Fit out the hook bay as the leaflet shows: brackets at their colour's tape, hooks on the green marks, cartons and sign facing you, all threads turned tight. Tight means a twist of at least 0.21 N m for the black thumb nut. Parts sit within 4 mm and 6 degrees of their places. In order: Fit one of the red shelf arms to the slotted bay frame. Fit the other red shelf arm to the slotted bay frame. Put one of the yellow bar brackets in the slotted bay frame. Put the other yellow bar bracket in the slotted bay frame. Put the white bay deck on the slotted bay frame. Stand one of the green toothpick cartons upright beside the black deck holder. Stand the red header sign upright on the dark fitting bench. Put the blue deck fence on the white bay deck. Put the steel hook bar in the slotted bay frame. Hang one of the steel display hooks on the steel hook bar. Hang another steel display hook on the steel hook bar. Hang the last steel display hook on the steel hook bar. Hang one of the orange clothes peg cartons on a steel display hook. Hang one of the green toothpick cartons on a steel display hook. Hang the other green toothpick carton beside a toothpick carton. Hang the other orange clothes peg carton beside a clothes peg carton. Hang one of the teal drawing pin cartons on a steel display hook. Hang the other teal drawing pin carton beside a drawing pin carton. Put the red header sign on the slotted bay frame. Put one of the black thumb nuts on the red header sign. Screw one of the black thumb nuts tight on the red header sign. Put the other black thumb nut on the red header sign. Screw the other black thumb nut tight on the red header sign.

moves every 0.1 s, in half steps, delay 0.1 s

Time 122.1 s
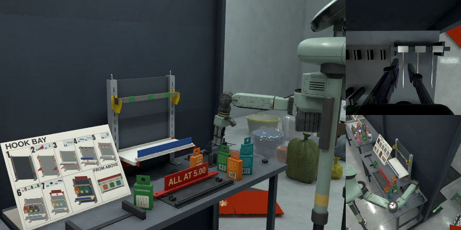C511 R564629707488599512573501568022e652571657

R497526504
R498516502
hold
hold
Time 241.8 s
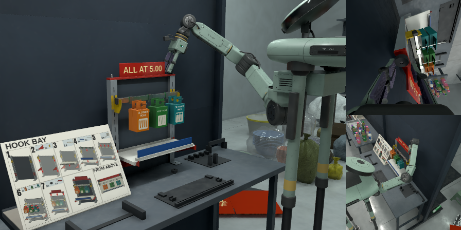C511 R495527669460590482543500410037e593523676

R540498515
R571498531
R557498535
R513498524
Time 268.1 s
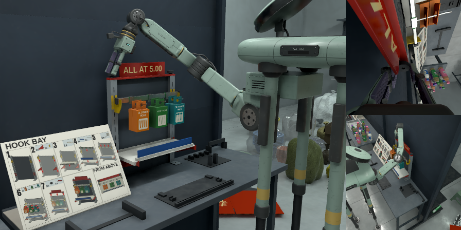C511 R437526614462590478550500413030e532526641

hold
R500500500
hold
hold
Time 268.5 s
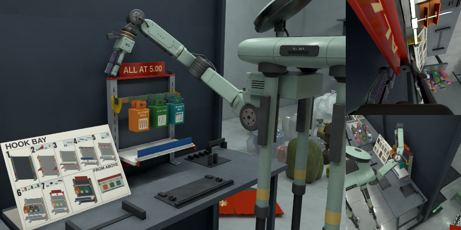C511 R437527615462590478549499413037e531526641

R500502500500490500500
R500502502500482500500
R500502502500480500500
R498500498500480500500
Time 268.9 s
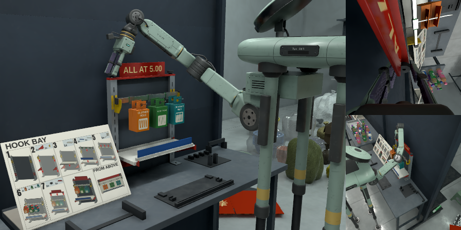C511 R437527615464590476555499416037e531526640

R487500481500486500500
R482500474
R514500502
R549500538
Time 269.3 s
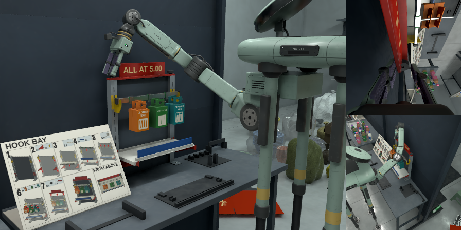C511 R435527612467590472563499422037e527526637

R542500545
R503498526
R457500483500500500500
R440502456
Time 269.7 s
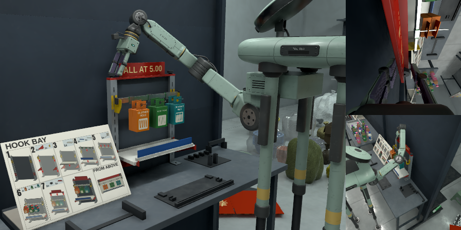C511 R441527619466590472563499422037e532527643

R458500459
R495502478
R538500515
R560498544e546518554
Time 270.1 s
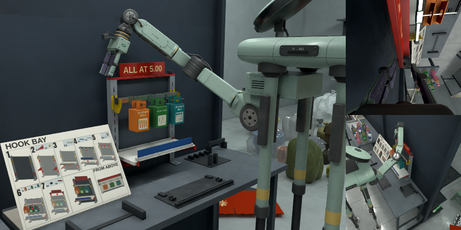C511 R433527611466590472563499422037e526526636

R540498543
R503500526
R460502485
R440500456
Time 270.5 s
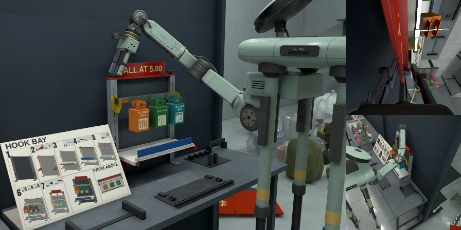C511 R441527619465590472562500422037e532528643

R456500455
R495500478
R538500515
R560498544
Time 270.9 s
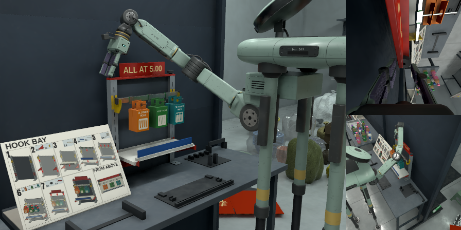C511 R433527611466590472563499422037e526526636

R542498545
R501500524
R457502483
R440502456
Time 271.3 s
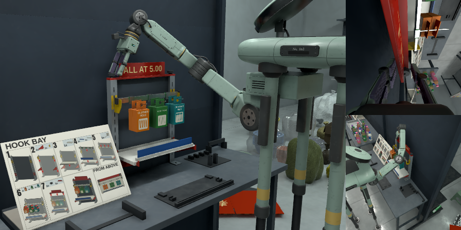C511 R441527619465590472562500422037e532528643

R458500457
R495500478
R538500515
R558498543
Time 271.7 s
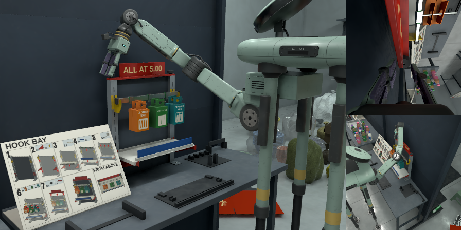C511 R434527611466590472563499422037e526526636

R540498543
R501500524
R460502485
R440500456
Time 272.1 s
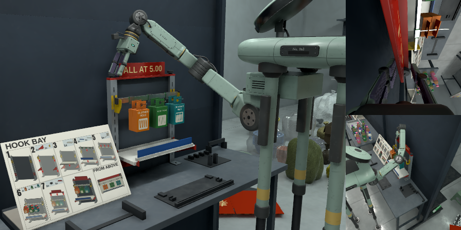C511 R441527619465590472562500422037e533528643

R458498457
R493500477
R538500515
R560498544
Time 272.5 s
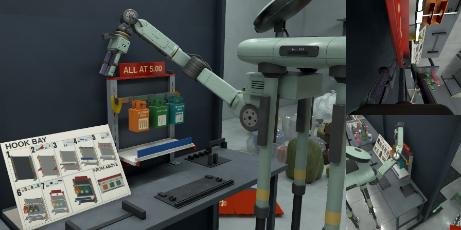C511 R433527611467590472563499422037e526526636

R542500545
R501500524
R458500485
R440500456
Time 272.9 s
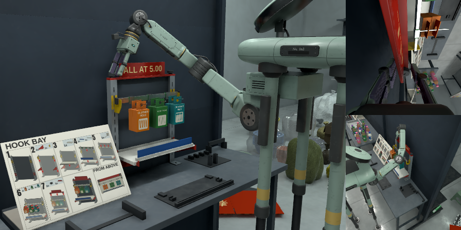C511 R441527619465590472562500422037e533527643

R458500455
R495502478
R538500515
R560498544e546516556
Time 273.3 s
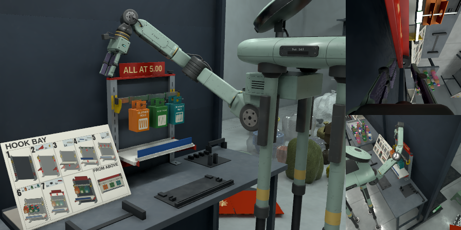C511 R433527611466590472563499422037e526526636

R540498543
R499498522
R458502485
R440502456
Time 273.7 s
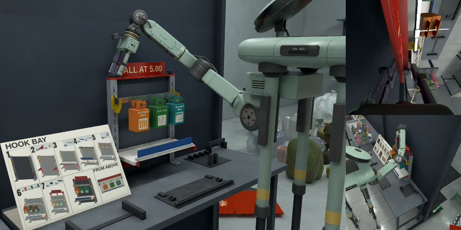C511 R441527619465590472562500422037e532528643

R458500457
R495502478
R538500515
R560498544
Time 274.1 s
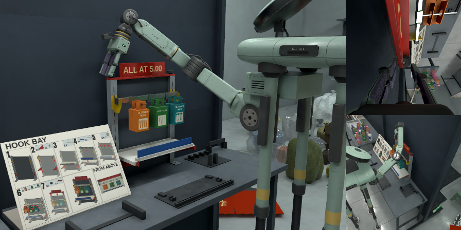C511 R434527611467590472563499422037e526526636

R540498543
R501500524
R458500485
R438500458
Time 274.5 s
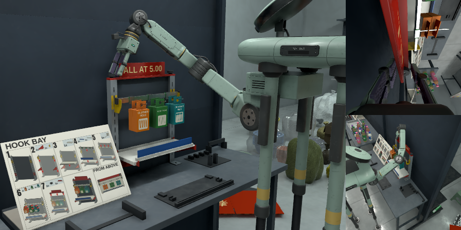C511 R441527619465590472562500422037e533528643

R451500464
hold
R496500501
hold
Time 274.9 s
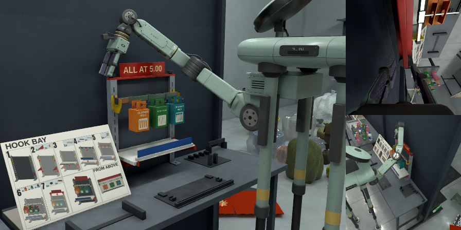C511 R432527612467590472563499422037e525526635

hold
R507500493
R517500490
R542500515
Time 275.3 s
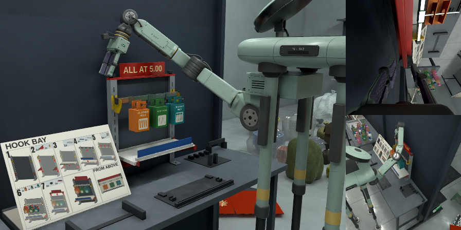C511 R433527612466590472563500422037e526526635

R558500545
R542500545
R503498524
R457500483
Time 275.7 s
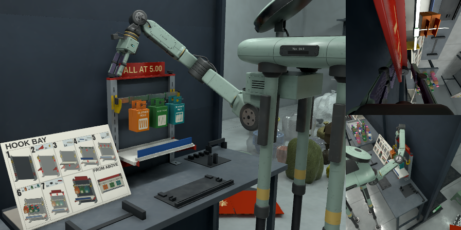C511 R442527618465590473562500422037e533528644

R438502456
R453502452
R482508468
R532504512
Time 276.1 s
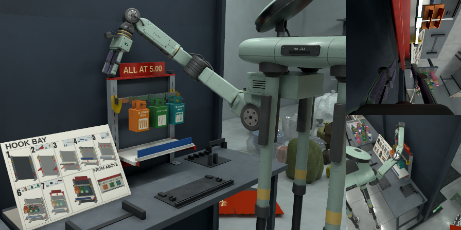C511 R434526612467590472563499423037e526525635

R563496546e548518558
R544496545
R501498524
R460500485
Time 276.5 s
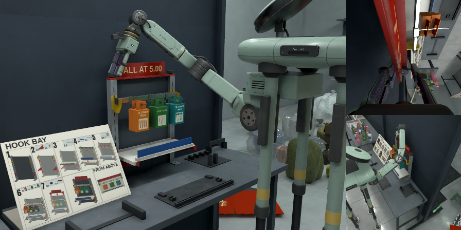C511 R442527618465590473562500422037e533528643

R442502457
R463500463
R482502474
R489506495500502498500 B500500500
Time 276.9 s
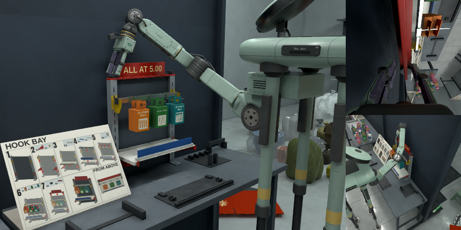C511 R439527619469591473563499423040e528526638

hold
hold
hold
hold
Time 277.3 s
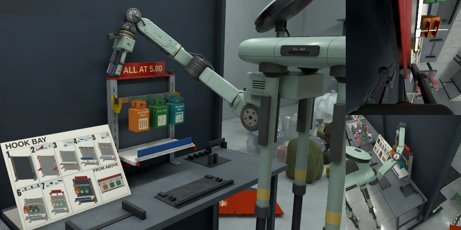C511 R439527618472592474564498423037e528525637

R491506495501502504503
R492506497
R494504499
R496504499
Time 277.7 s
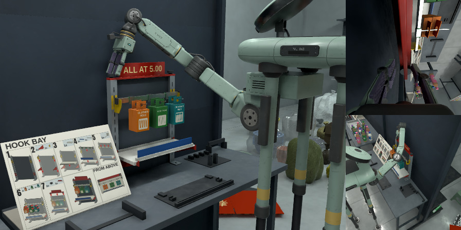C511 R439527618470592474564499423041e528526638

R498502498
R500502500
hold
R503502496497504504500
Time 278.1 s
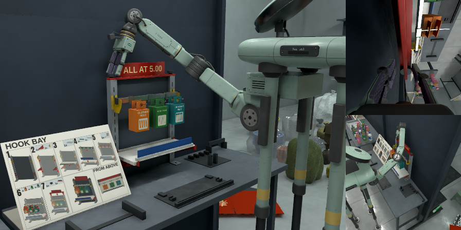C511 R439527618470592474564499423041e529526638

R503500490495504509500
R494500485
R483500482
R486500486
